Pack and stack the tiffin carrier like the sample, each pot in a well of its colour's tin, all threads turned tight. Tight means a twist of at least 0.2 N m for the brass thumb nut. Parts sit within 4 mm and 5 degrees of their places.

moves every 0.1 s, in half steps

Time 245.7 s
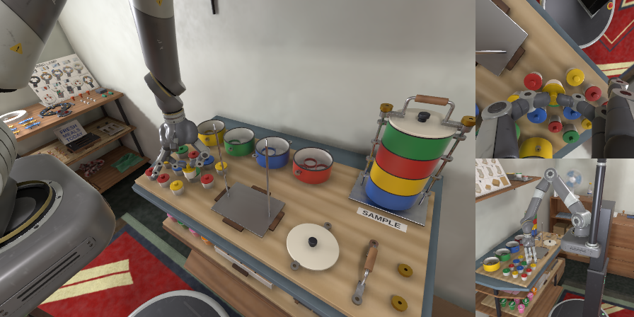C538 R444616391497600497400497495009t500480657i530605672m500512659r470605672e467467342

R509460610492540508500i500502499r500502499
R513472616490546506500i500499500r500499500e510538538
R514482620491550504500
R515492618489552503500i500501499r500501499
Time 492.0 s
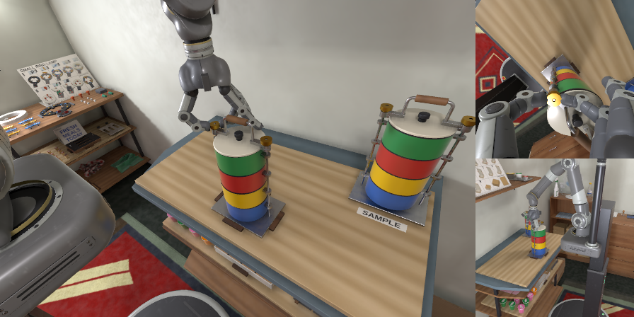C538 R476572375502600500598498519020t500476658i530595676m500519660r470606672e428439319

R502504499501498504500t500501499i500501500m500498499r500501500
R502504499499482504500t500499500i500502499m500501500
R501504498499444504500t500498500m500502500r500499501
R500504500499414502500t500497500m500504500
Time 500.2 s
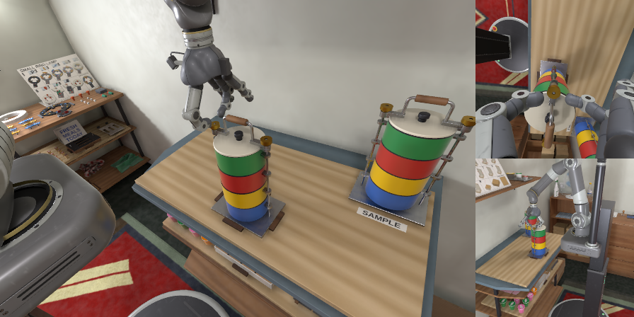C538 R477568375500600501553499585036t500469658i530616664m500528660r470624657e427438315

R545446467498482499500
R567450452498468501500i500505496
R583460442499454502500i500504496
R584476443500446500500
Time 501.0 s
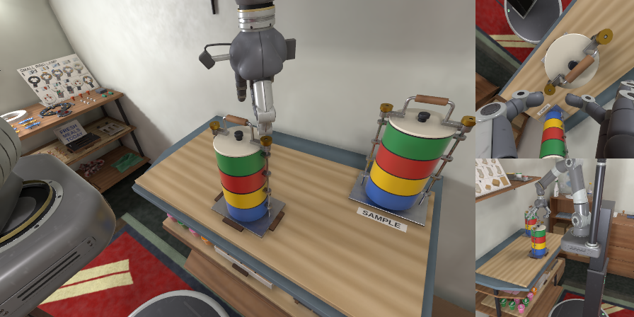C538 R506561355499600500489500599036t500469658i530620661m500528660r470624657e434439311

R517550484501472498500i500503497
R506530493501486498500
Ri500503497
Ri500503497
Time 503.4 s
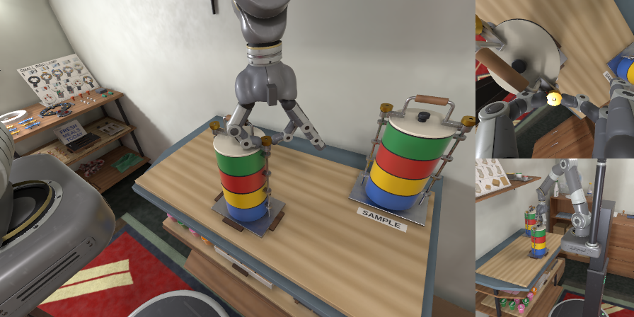C538 R507572352500600500600500507020t500476658i530608670m500519659r470607671e439442319

Rt500510495m500485493r500500499
Ri500497501m500486493r500501499
Ri500495503r500500499
R499502502500500500500t500509495i500494503r500495503
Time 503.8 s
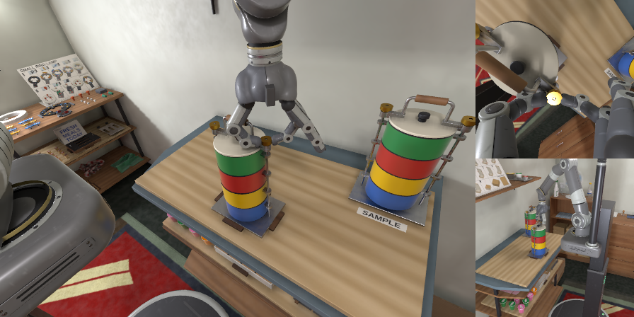C538 R507572352499600500600501505020t500476658i530603672m500519659r470607671e439442319

Ri500494503
Rm500487494r500493504
Ri500496502r500496502
R500502500500500500500
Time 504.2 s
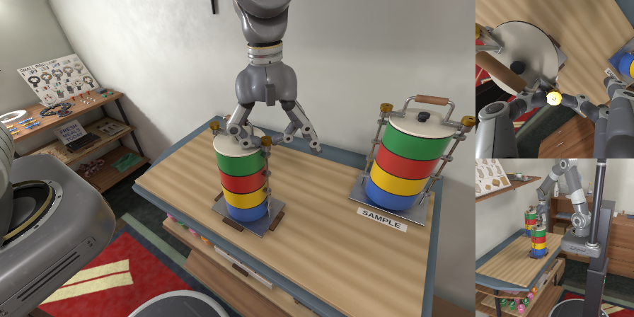C538 R507572352499600500600501506020t500476658i530598675m500519659r470600675e439442319

Ri500496501r500498501
hold
hold
R499502504501500498500t500508496m500489495r500499500
R500502506501494498500t500503498m500495498
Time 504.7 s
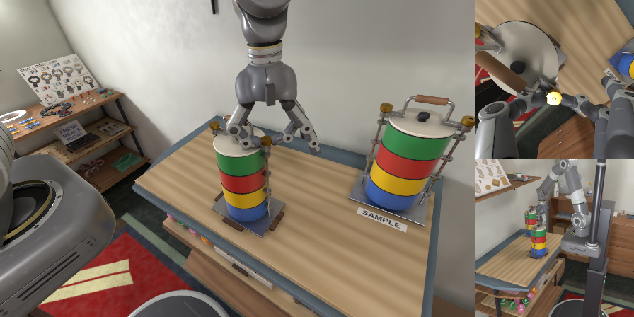C538 R507572352499600499600501507020t500476658i530594676m500519659r470598675e439442319

R500504506502462499500t500499500m500500501r500501500
R498504506502428499500t500498500m500502500
R499502504500414500500t500497500m500503500
R500502500500410500500t500503500i500525485m500499500r500520487
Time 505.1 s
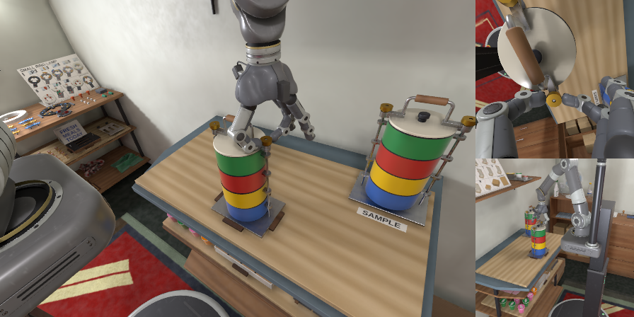C538 R507572353500600500582500558025t500473658i530595676m500522660r470600675e440442318

R500502500500410500500t500504499i500530482m500497499r500524483
R500502500500416500500t500507498i500521487m500492497r500517488
R500502500500448500500t500510495i500502499m500486493r500504496
Rt500515493i500492506m500479489r500496503
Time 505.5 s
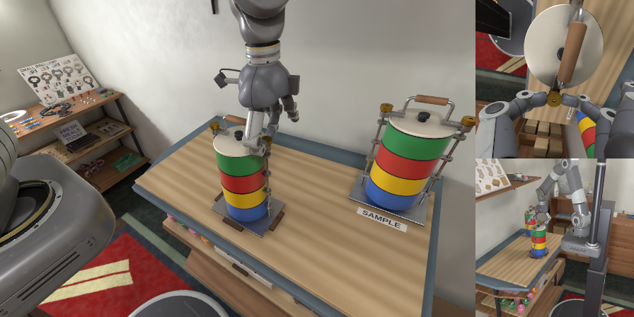C538 R507573353500600500545500589021t500476658i530619661m500520659r470618663e440442316

Rm500479489r500494504
R500502500500508500500i500492505m500479489r500496503
R502502501500544500500i500492505r500498502
R502502501500576500500i500492505
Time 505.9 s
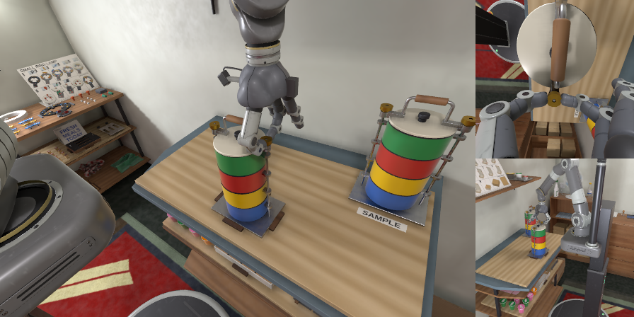C538 R507573353500600500558500582019t500477658i530609668m500519659r470609670e440442317

R502502501500558500500i500492505r500499500
R500502500500522500500i500492505
Ri500492504r500496502
Rr500494503
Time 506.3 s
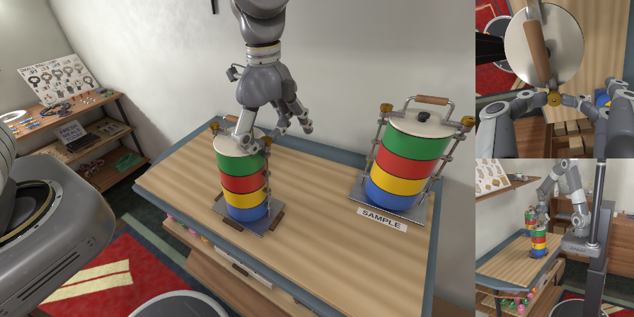C538 R507573353500600500577500564018t500477658i530600674m500519659r470607670e440442317

R500502500500504500500i500496502r500493504
R500502500500532500500i500497501r500494503
R500502500500560500500r500494503
R500502500500548500500t500512494i500498501m500482491
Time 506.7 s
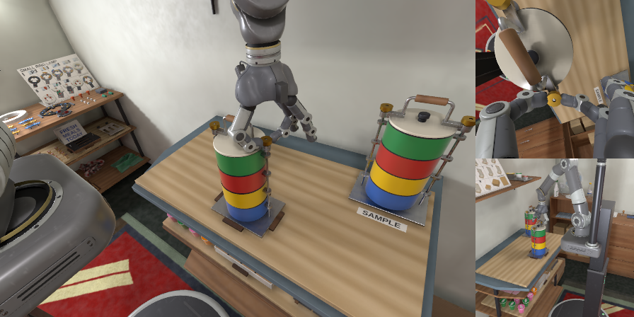C538 R507573353500600500592500540018t500477658i530595676m500519659r470598675e439442318

Rt500514493m500480490r500496502
Rm500480489r500497501
hold
R500502500500504500500
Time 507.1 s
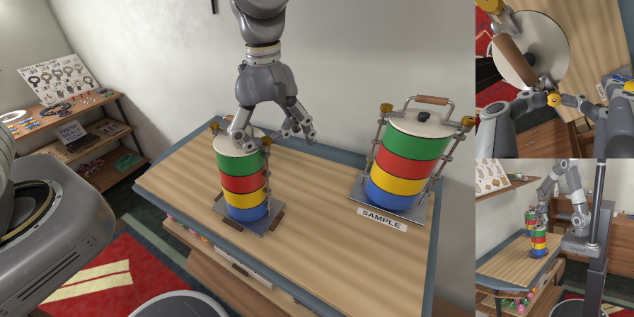C538 R507573353500600500593500537018t500477658i530595677m500519659r470595676e439442318

R500502500500526500500
R500502500499548502500
R500502500499536502500t500513493m500481490r500499500
R499502502500514500500
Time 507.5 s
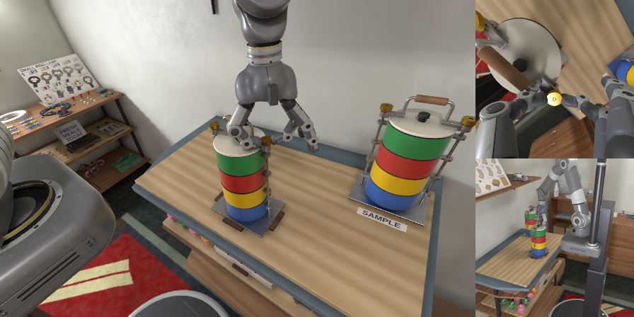C538 R507572352499600500599501514019t500477658i530594677m500519659r470594676e439442319

Rt500514492m500480489
hold
R500502500500500500500r500501500
hold
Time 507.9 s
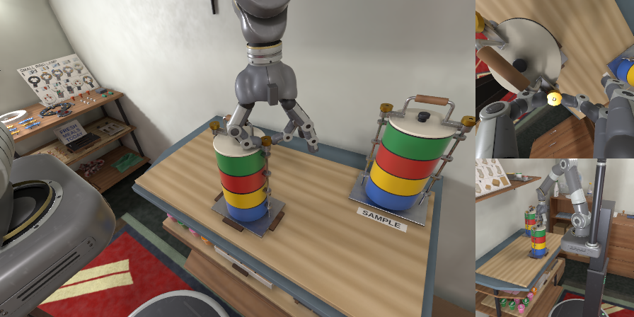C538 R507572352499600499599501514019t500477658i530594677m500519659r470594676e439442319

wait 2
R499502502t500513493m500482491
R501504504t500506497m500491496
R501504504502500499500t500499500m500499500
R499504504502494499500t500498500m500501500
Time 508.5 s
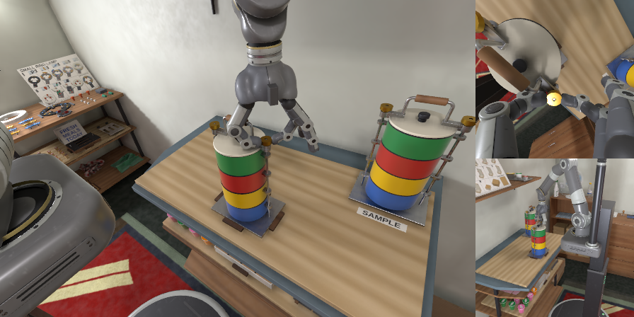C538 R507572353500600500599500515021t500475658i530594677m500520659r470595676e439442319

R499504504501462498500t500497500m500503500
R499504502500428500500t500496500m500503500
R500502500500412500500m500503500
R500502500500408500500t500502499i500530480m500500501r500530481
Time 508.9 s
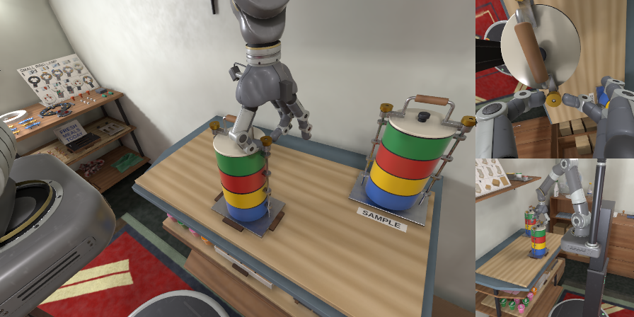C538 R507573353500600500581500558027t500472658i530594677m500523660r470595676e440442318

R498502499500408500500t500507498i500528483m500494498r500527483
R498502501500414500500t500510496i500516490m500488495r500515491
R500502500500448500500t500513495i500494504m500483491
R502502501500490500500t500514493i500492506m500480489r500495504
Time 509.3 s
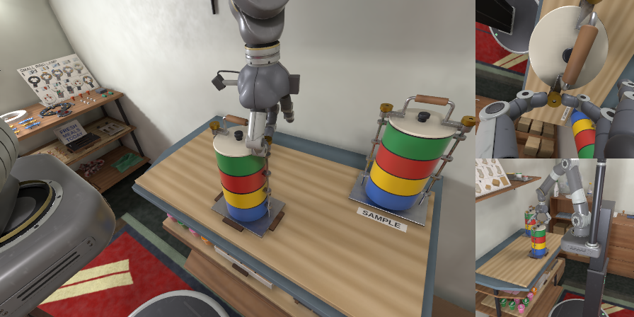C538 R507573353500600500536500593020t500477657i530614665m500520659r470614666e440442316

R502500501500536500500i500492505r500496503
R502500501500566500500i500492505r500496502
R502502501500550500500t500513494i500492505r500496502
Ri500492505m500481490
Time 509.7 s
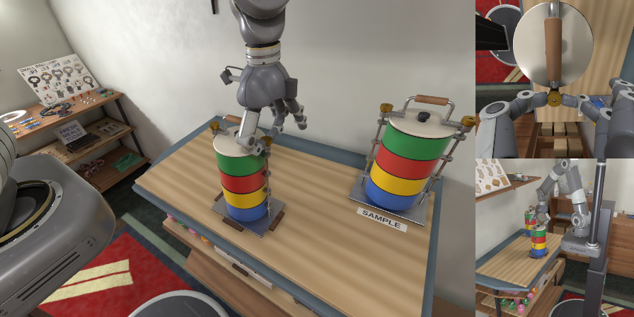C538 R507573353500600500565500576019t500477657i530605671m500519658r470608669e440442317

Ri500492505r500493504
Ri500493504r500492505
R500502500500504500500
R500502500500518500500i500498501r500494503
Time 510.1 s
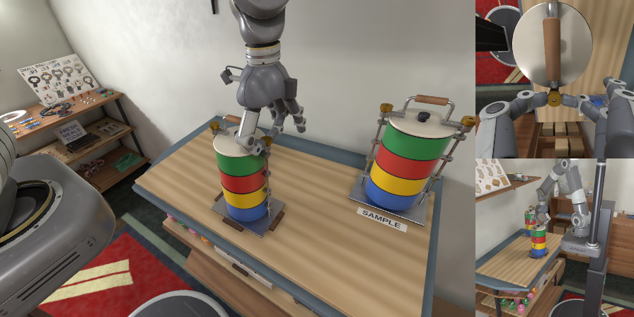C538 R507573353500600500566500575019t500477657i530598676m500519658r470601674e440442317

R500502500500530500500
R500502500500522500500
Rt500513493i500499500r500498501
hold
Ri500499500r500497501
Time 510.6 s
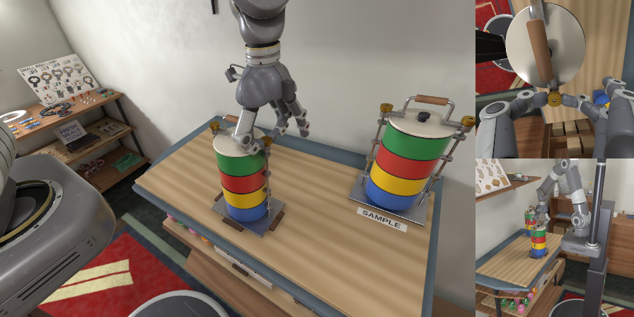C538 R507573353500600500575499566019t500477657i530596676m500519658r470597676e439442317

R502502501499504502500i500498501
R502502501499524502500
R500502500500540500500
R500502500501528498500
